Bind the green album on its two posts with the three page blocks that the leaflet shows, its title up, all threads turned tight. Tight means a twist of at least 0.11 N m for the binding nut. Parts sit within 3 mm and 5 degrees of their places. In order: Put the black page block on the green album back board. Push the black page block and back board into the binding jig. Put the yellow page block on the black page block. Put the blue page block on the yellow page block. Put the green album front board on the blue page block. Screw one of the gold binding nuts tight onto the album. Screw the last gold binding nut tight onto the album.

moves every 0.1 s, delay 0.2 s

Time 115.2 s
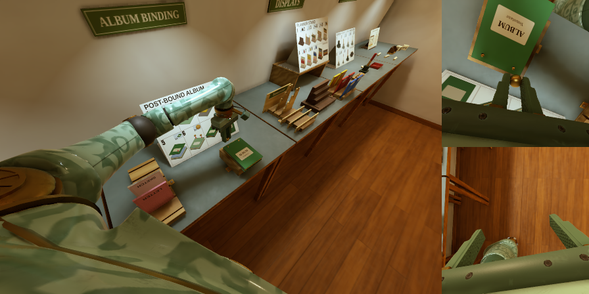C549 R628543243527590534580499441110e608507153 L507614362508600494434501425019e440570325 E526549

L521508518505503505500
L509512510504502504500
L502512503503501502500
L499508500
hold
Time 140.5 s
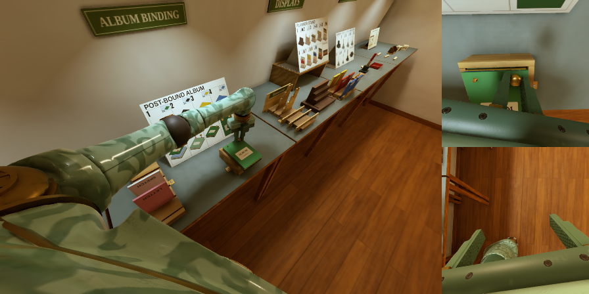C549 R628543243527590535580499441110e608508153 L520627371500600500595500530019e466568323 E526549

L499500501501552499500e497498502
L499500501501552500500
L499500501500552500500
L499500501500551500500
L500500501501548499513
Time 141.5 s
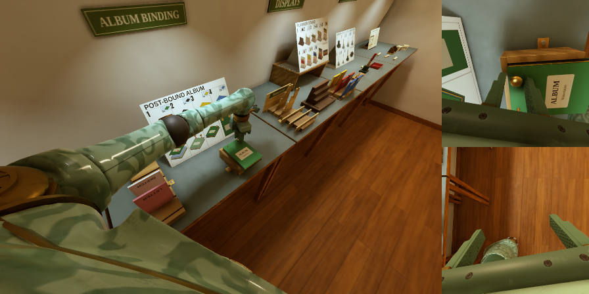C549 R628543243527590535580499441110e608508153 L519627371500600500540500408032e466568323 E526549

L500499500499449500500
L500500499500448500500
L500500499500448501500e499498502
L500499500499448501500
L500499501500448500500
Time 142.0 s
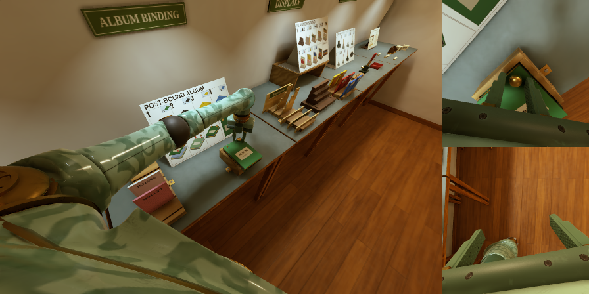C549 R628543243527590535580499441110e608508153 L520627371500600500598500478032e466569323 E526549

L501499500500448500500
L500500500500449500500
L500500500500449500500
L500500500499448500500
L500499500499448500500
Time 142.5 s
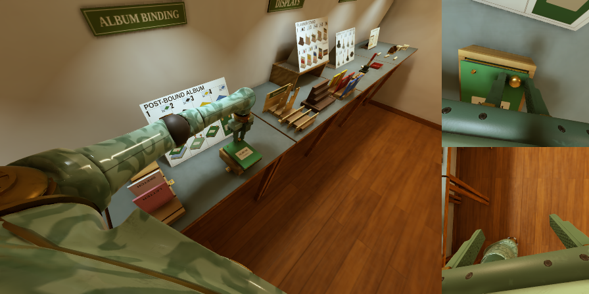C549 R628543243527590535580499441110e608508153 L520627371500600500573500568032e466568323 E526549

L500499500500448500500
L499499500500448500500
L499500500499448500500
L499500500499448500500
L500499500500449500500
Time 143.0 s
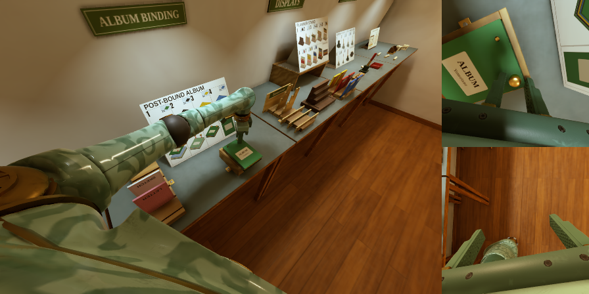C549 R628543243527590535580499441110e608508153 L520627371500600500484500599032e466568323 E526549

L499499500500449501500e499497501
L499500500499448500500
L499500500499448500500
L500499499500448500500
L500499499500448500500
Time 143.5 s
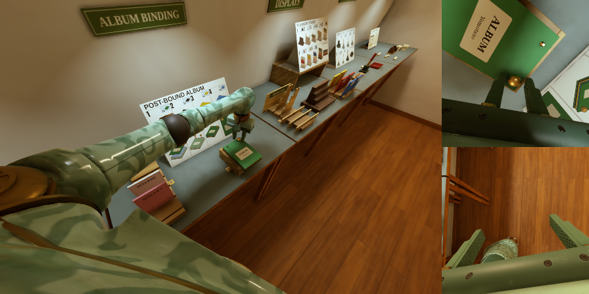C549 R628543243527590535580499441110e608508153 L520627372500600500409500542032e466568323 E526549

L499500499499449500500
L499500500499449500500
L500499500500448500500
L500499499500448500500
L499499499500452500500
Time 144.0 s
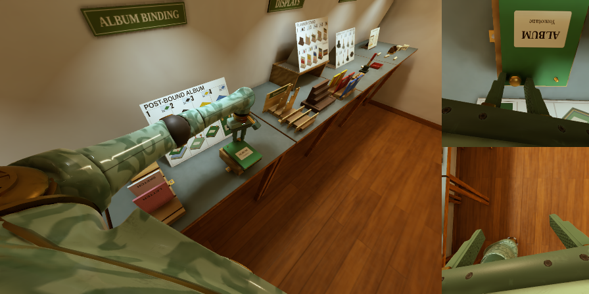C549 R628543243527590535580499441110e608508153 L520627371500600500415500448032e466568323 E526549

L499500500500470500500
L500500500500489500500
hold
hold
L499499500500501500468
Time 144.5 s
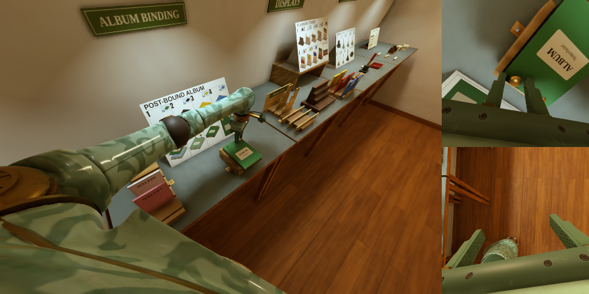C549 R628543243527590535580499441110e608508153 L520627371500600500456500410032e466569323 E526549

hold
hold
hold
L500499500500503500500
L500500500500521500500
L500500500500541500500
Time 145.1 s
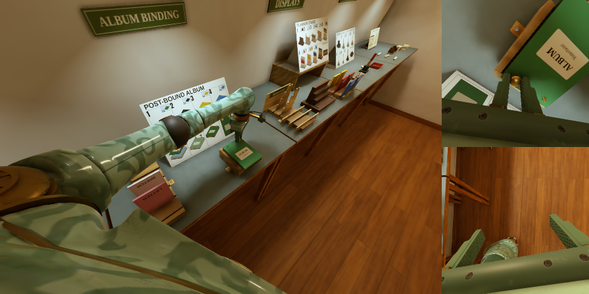C549 R628543243527590535580499441110e608508153 L519627371500600500455500411019e466569323 E526549

L500500500501550500500e499497502
L500500500501552500500
L499500500500552500500
L499500500500552500500
L499500500500552500500
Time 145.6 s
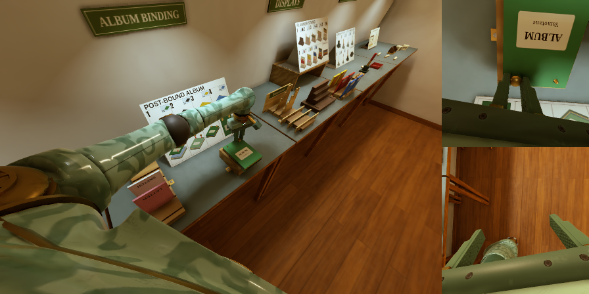C549 R628543243527590535580499441110e608508153 L520627371500600500408500461019e466568323 E526549

L499500500500552500500
L499500500500552500500
L499500500501551500500
L498500500501551500500
L498500501500552500500
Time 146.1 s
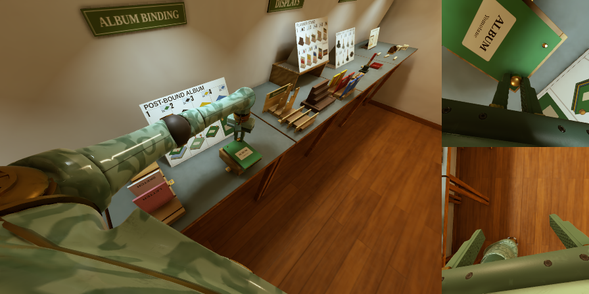C549 R628543243527590535580499441110e608508153 L520627371500600500416500555019e466568323 E526549

L498500501500552500500
L498500501501552500500
L498500501501552500500
L498500501501551500500
L498500502501551500500
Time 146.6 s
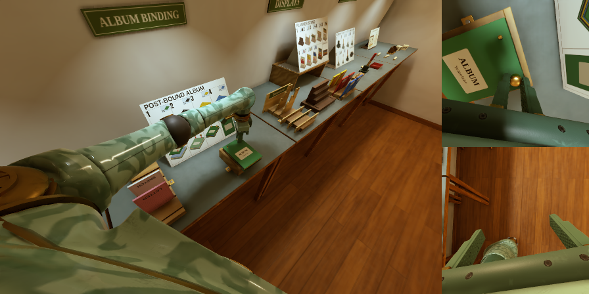C549 R628543243527590535580499441110e608508153 L520627371500600500498500600019e466568323 E526549

L499500502501552500500e499497502
L499500502501552500500
L499500502501552500500
L499500502501552500500
L499500502501551499500
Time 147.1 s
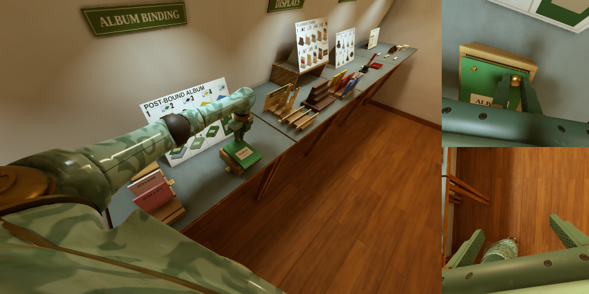C549 R628543243527590535580499441110e608508153 L520627371500600499582500557019e466567323 E526549

L499500502501552499500
L500500501501552499500
L500500500501552500500
L499500499501553500500
L499500499501552499500
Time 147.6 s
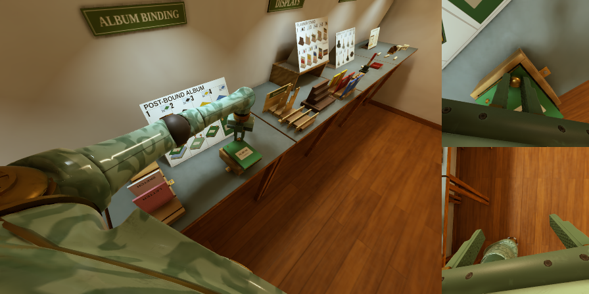C549 R628543243527590535580499441110e608508153 L520627371500600500594500465020e466568323 E526549

L499500500500548499500
L499500500500531500500
hold
hold
hold
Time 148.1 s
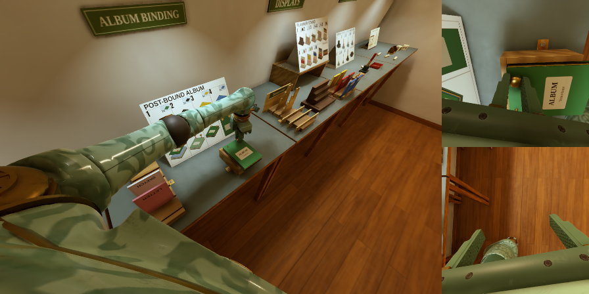C549 R628543243527590535580499441110e608508153 L520627371500600500539500408019e466568323 E526549

hold
L499500500500506500500
L499500500500511500500
L500500500500508500500
hold
hold
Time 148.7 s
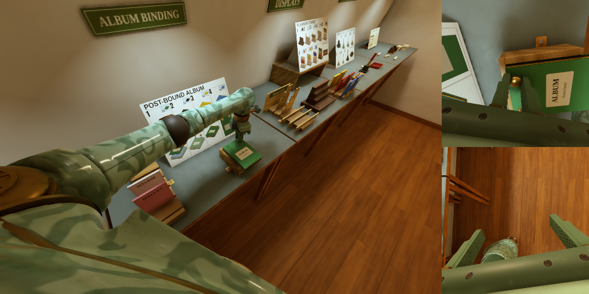C549 R628543243527590535580499441110e608508153 L520627371500600500527500404019e466568323 E526549

L500500500500500500511
L500498500500500500526
L500492500
L499485500500499500500e494492504
L496482498499494499500
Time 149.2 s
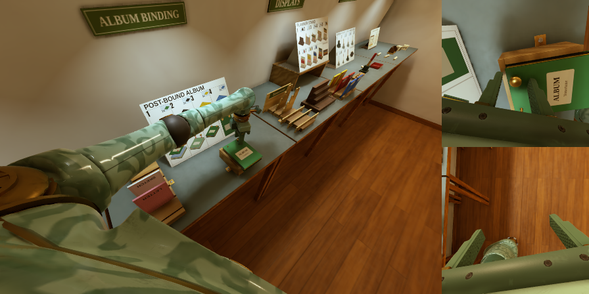C549 R628543243527590535580499441110e608508153 L520627371500600500525500403043e466568323 E526549

L492482495498489498500
L487482493497485497500
L483480492496482497500
L478479491496481498500
L474479490496481499500
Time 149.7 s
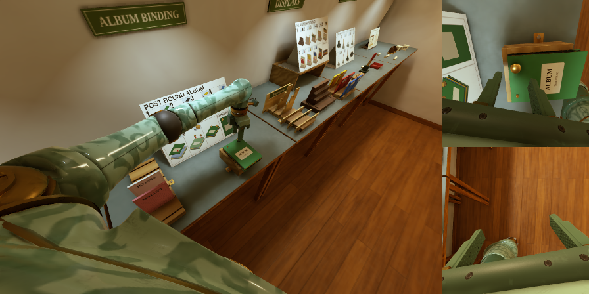C549 R628543243527590535580499441110e608508153 L516618369503600498539497408045e458566325 E526549

L471479489496481499500
L468479488496481499500
L466481488496481500500
L464482489495481500500
L462482489495480501500
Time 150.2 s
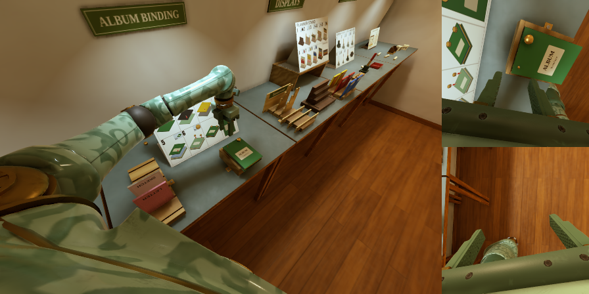C549 R628543243527590535580499441110e608508153 L502607364508600494569490428045e439564327 E526549

L461482489496480501500
L460484489496481501500
L458486489496481501500
L457487490497481502500
L458488491497481502500
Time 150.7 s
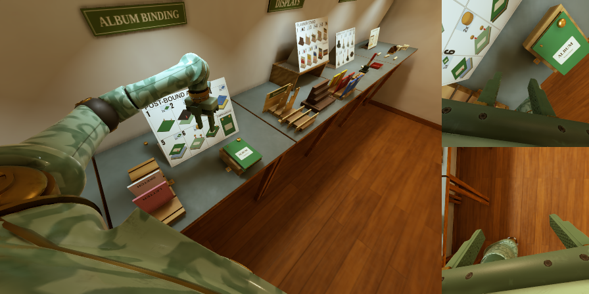C549 R628543243527590535580499441110e608508153 L482598358510599491590487458045e417556324 E526549

L458490491497481501500
L458492492497480502500
L458493493497481502500
L459494494497481502500
L460496496497481502500
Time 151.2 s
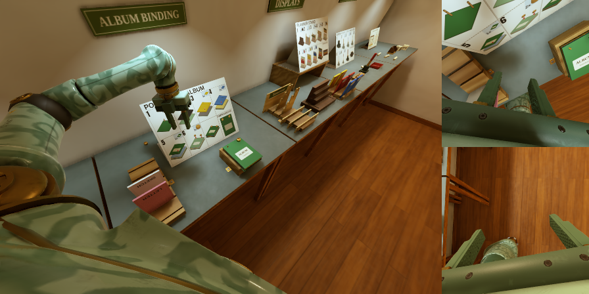C549 R628543243527590535580499441110e608508153 L459592352510599490599489494045e397548314 E526549

L461498497498481503500
L462500498498481503500
L464502499498481503500
L465504500499481503500
L466505501499481503500
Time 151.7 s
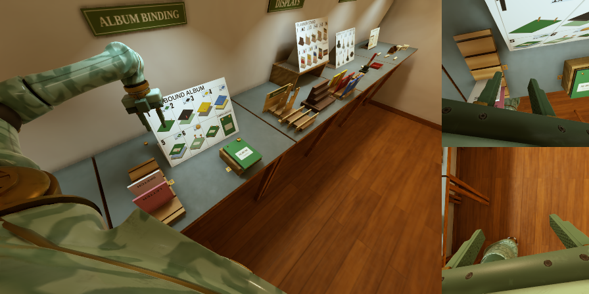C549 R628543243527590535580499441110e608508153 L438590350510599489595493530045e384541302 E526549

L468507503499481502500
L469509505499481502500
L471511506499481503500
L473512507499481503500
L475514508500481503500
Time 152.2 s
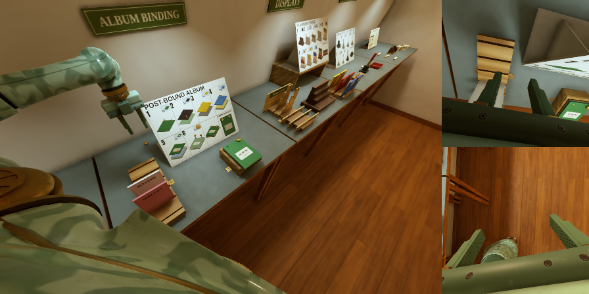C549 R628543243527590535580499441110e608508153 L419594351510599491578498562045e378537294 E526549

L477515509500482503500
L479517511500482503500
L481519513500481503500
L483521514500481502500
L485522515501481502500
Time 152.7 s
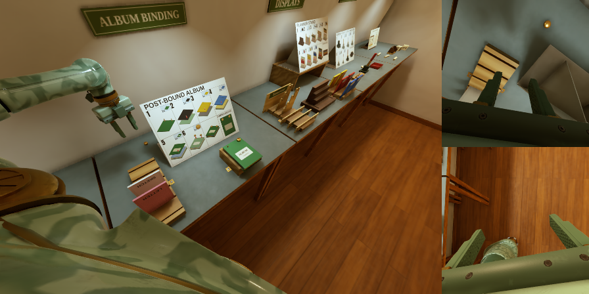C549 R628543243527590535580499441110e608508153 L406602356507599493552503586045e377537293 E526549

L487524516501481503500
L490525518501481503500
L492527520501481503500
L494529521501481503500
L496530521502481503500
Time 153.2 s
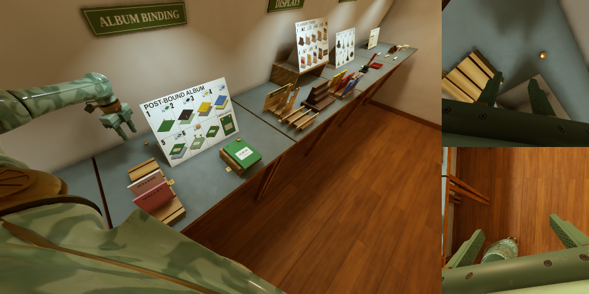C549 R628543243527590535580499441110e608508153 L398615364505600495518504598045e381542298 E526549

L498530522502482503500
L500527520502484502500
L502523517502487501500
L502518514501490501500
L502513510501493501500
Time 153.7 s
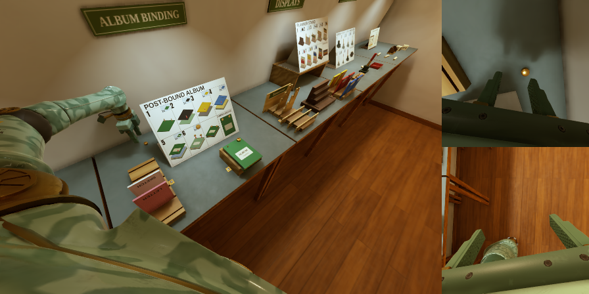C549 R628543243527590535580499441110e608508153 L396631375501600498483502599045e391553308 E526549

L501506506501496501500
hold
hold
hold
L501504500
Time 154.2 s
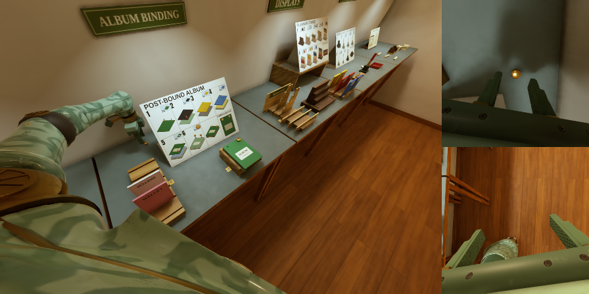C549 R628543243527590535580499441110e608508153 L396637380500600500472500596045e397558312 E526549

L502510501
L502514502
L501516501
L500514500
L500511500
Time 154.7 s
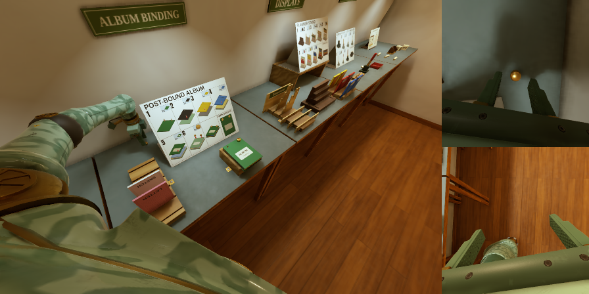C549 R628543243527590535580499441110e608508153 L397641381500600500472500596045e399560313 E526549

L500508500
L500506500
L500503500
hold
hold
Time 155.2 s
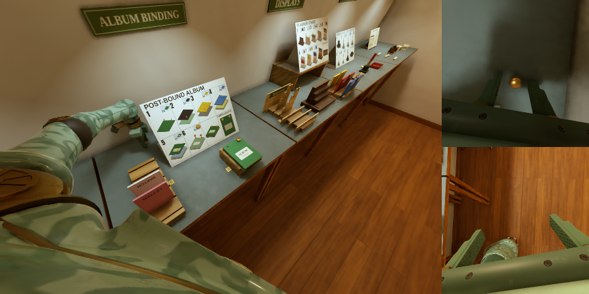C549 R628543243527590535580499441110e608508153 L397646381500600500472500596045e403564314 E526549

L500500500500500500489
L501499500500500500460
L501498500501500500460
L500498500
hold
L499499500
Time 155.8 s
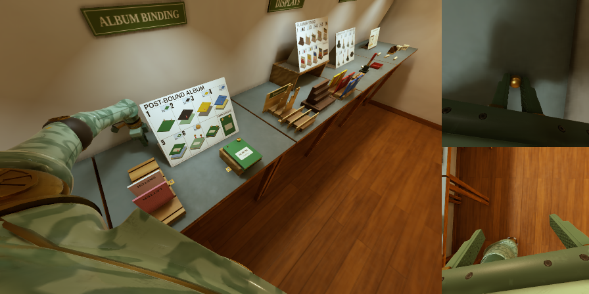C549 R628543243527590535580499441110e608508153 L397646381500600500472500596019e402563314 E526549

L500494500e497493502
L500487499
L498479497500499500500
L496471494500497499500
L492464487501493497500
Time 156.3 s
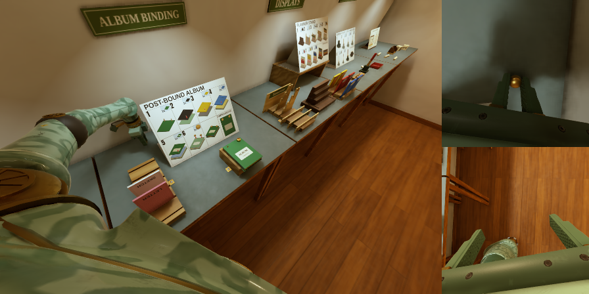C549 R628543243527590534580499441110e608508153 L397643381500600501472499596019e400561313 E526549

L490458479502489496500
L493454474502487496500
L500452472501487496500
L511453472500488496500
L520456474500489497500
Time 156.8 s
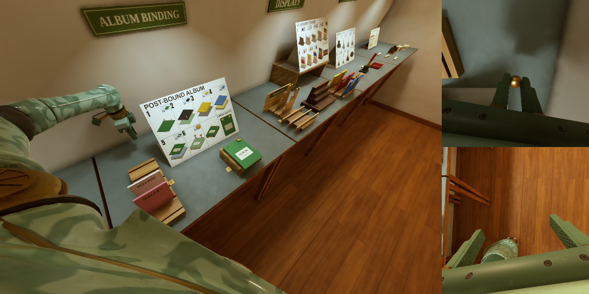C549 R628543243527590535580499441110e608508153 L394623373503600504458497591019e384547302 E526549

L530461476499490497500
L539466478499491498500
L545473482499493499500
L550479485498494499500
L554485488498495499500
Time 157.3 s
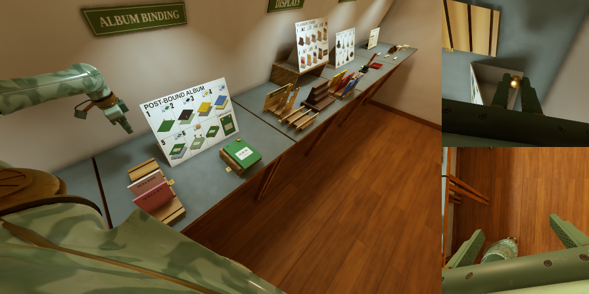C549 R628543243527590534580499441110e608508153 L406601359507600507440499580019e376534290 E526549

L556489491499496500500
L556494494499497500500
L556498496499497500500
L556503497498497500500e530518534
L556506499499497500500
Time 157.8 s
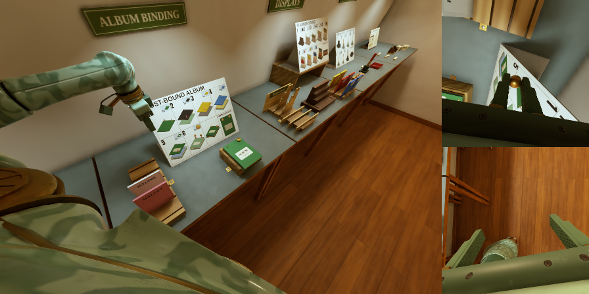C549 R628543243527590534580499441110e608508153 L435594354506600506433500574019e381540299 E526549

L555508501499498501500
L554511502499498501500
L554514504
L553517505499499501500
L551519506499499501500
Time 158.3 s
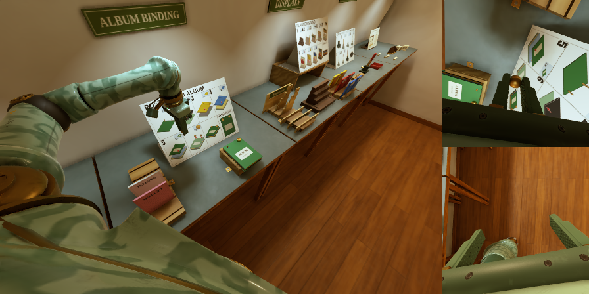C549 R628543243527590534580499441110e608508153 L465598354504600503430500571019e400550317 E526549

L550521507499499501500
L548524508499499501500
L545525509
L537523508500499501500
L527519507
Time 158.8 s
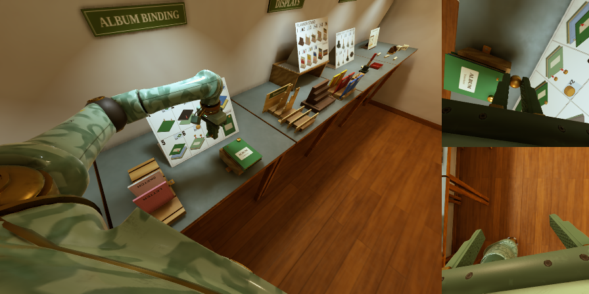C549 R628543243527590534580499441110e608508153 L493608358501600501428500570019e427558327 E526549

L516515505500500500500
L506513502
L501507501
hold
L499500500
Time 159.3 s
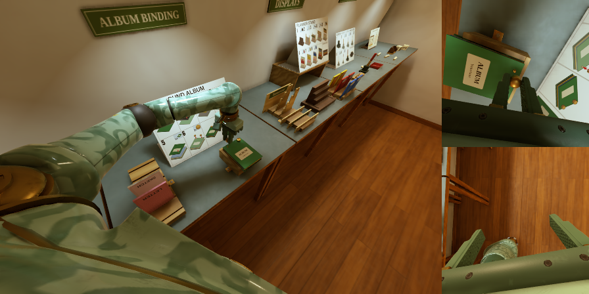C549 R628544243527590534580499441110e608508153 L506618361500600500428500569019e442563328 E526549

hold
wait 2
L500502499
L501505499
L501508498
L500510498
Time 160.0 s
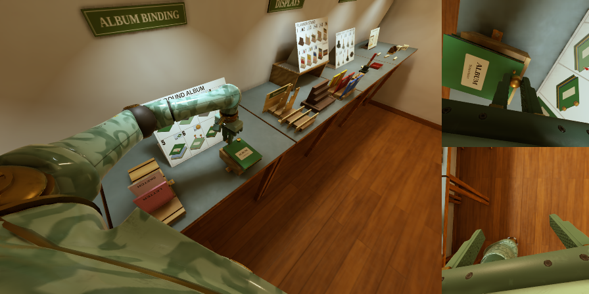C549 R628543243527590535580499441110e608508153 L506619361500600500428500569019e442564328 E526549

L500509499
L500507500
L500506500
L500506500
L499505500
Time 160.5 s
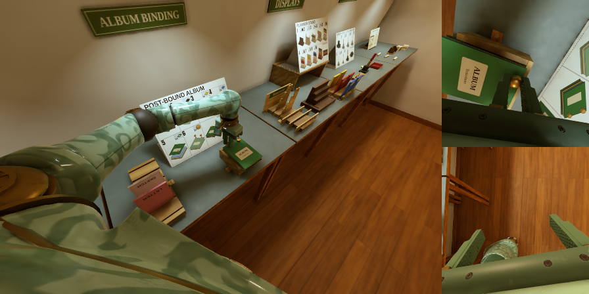C549 R628543243527590535580499441110e608508153 L506624360500600500428500569019e442566327 E526549

L499504500
hold
hold
hold
L500500500
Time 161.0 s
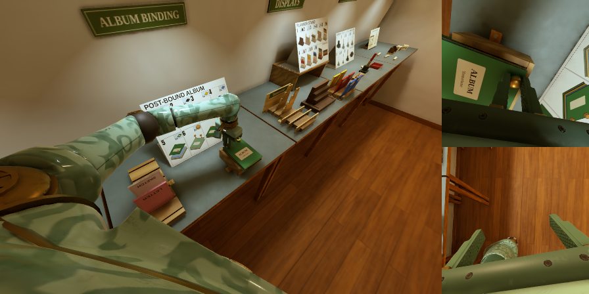C549 R628544243527590535580499441110e608508153 L506627360500600500428500569019e443567326 E526549

L500502500500503500500
L500502500500521500500
L500501500500541500500
L500501500500550500500
L500501500500552500500
L500501500501552500500
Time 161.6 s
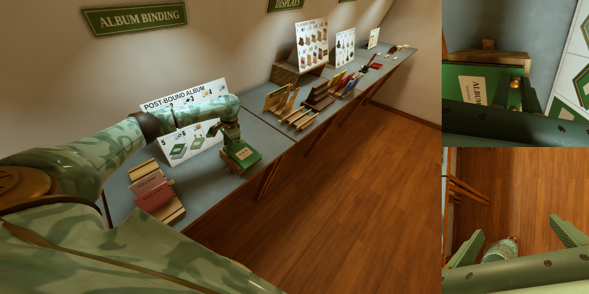C549 R628543243527590535580499441110e608508153 L506627361500600500461500592019e443568326 E526549

L500501500501552499500
L501501500500552500500
L501501500500552500500
L501501500500552500500
L500501499500551500500
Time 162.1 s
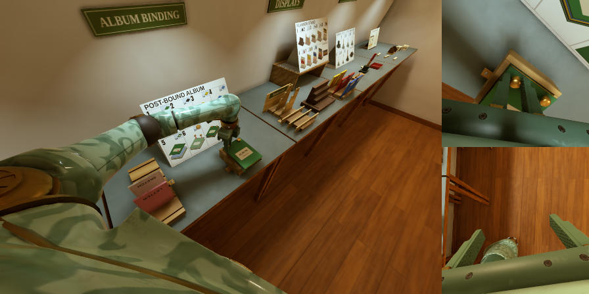C549 R628543243527590535580499441110e608508153 L507627361500600500555500584019e444570325 E526549

L500501499500551499500
L500501499500552499500
L500501499501552500500
L500501499501552500500
L500501498500552500500
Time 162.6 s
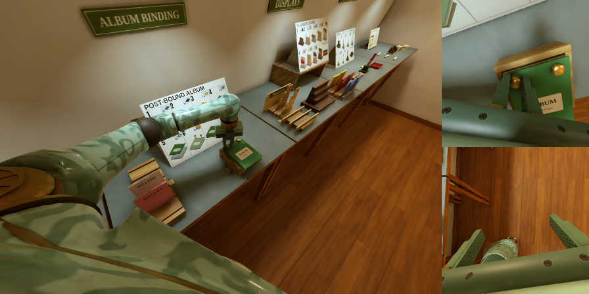C549 R628543243527590535580499441110e608508153 L507627361500600500600500502019e444571324 E526549

L500501498500552500500
L500501498500552500500
L500501498500552500500
L500501499500552500500
L500501499500548500513
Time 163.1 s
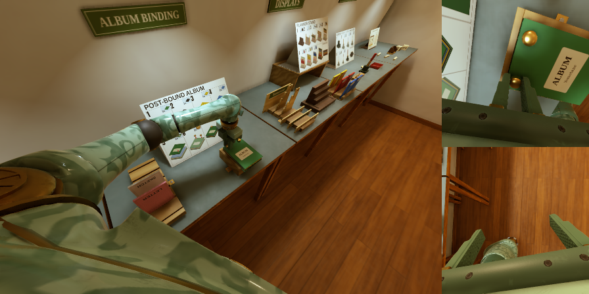C549 R628543243527590535580499441110e608508153 L507627360500600501557501418019e444573324 E526549

L500501499500529500500
L500501499500505500500
L500500500500477500500
L500500500500456500500
L500499500499447500500
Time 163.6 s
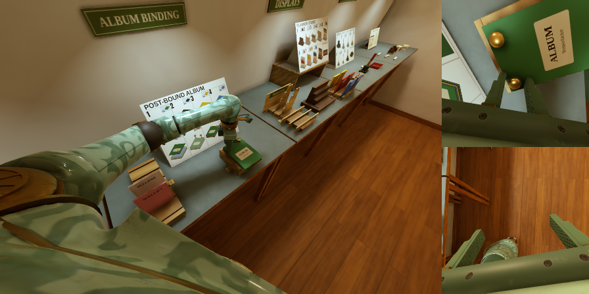C549 R628543243527590535580499441110e608508153 L507628360500600500513500401032e445574323 E526549

L500499500499445500500
L500499500500445500500
L500499499500445500500
L500499499500446500500
L500500500500446500500
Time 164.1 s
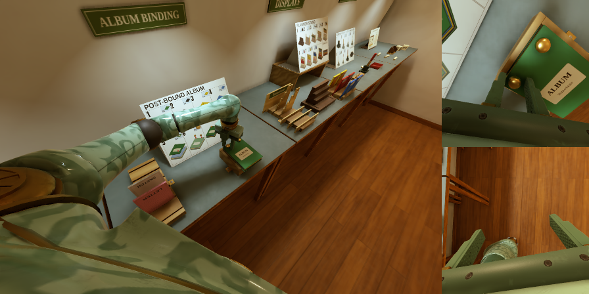C549 R628543243527590535580499441110e608508153 L507628360500600500590500457032e444572324 E526549

L500500501499445500500
L500499501499445500500
L500499500500445501500e500500500
L499500500500446501500
L499500500499446500500
